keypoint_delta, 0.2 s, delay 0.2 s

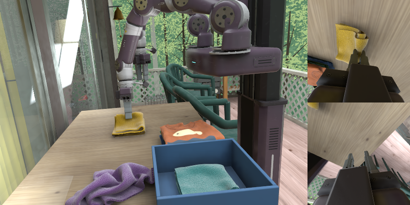R -73 190 1223, 1 100 -1, -75 1 66, 35. L -134 315 988, 2 98 -22, -2 22 98, 12. Base. Camera 373, -2 26 97, 100 8 0

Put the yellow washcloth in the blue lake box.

R500500500 L501466488503500499502503508 B500500500
